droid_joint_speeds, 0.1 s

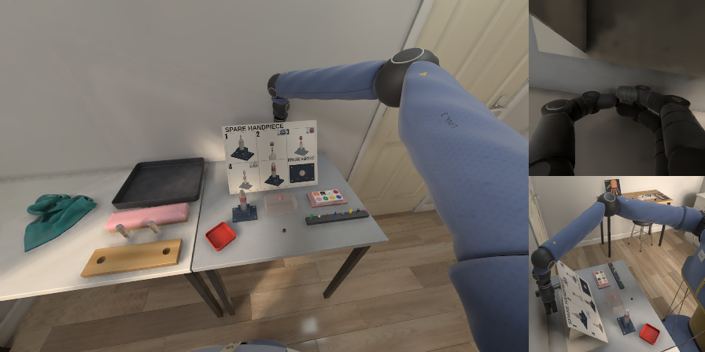R joints 104 8 -116 65 -71 19 39, 970 5 53, 8 2 -100, -32 95 -1, 0, tips 0 -12 159, 15 8 159, -15 10 161. Torso joints 574. Base. Camera 142 5 598, 75 7 -66, 9 -100 0

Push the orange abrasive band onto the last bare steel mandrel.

[0.05, 0.03, -0.13, -0.17, -0.08, 0.25, -0.60, 1.00, 0.000, 0.000, 0.000, 0.000, 0.000, 0.000, 0.000, 0.000, 0.000, 0.000, 0.000, 0.000, 0.00]
